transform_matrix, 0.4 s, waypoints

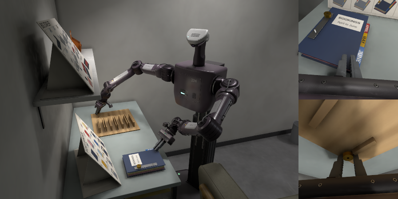R 355 -783 26, 22 -42 -88, 89 46 0, 23. L 369 -48 52, 78 -16 -61, -20 -98 0, 7. Base. Camera 1115 687 834, -63 -67 -40, -73 68 0
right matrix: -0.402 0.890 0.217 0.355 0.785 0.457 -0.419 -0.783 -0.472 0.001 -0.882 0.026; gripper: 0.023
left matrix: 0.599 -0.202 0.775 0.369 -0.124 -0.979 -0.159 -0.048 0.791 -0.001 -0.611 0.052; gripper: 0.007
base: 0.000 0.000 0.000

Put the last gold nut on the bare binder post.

right matrix: -0.391 0.896 0.213 0.355 0.791 0.445 -0.420 -0.776 -0.471 0.004 -0.882 0.046; gripper: 0.001
left matrix: 0.605 -0.204 0.770 0.370 -0.129 -0.979 -0.158 -0.046 0.786 -0.004 -0.618 0.047; gripper: 0.009
